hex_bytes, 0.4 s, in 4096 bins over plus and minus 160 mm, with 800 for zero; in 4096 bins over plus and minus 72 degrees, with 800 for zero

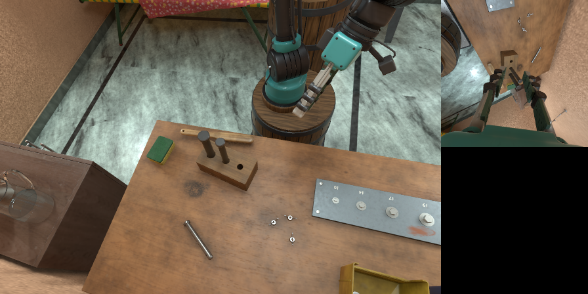R 121 484 349, -44 86 -26, -53 -48 -70, 40. Camera 803, -13 88 47, 99 15 0

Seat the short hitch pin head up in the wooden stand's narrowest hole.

774A99B4A9717A4BAAA82
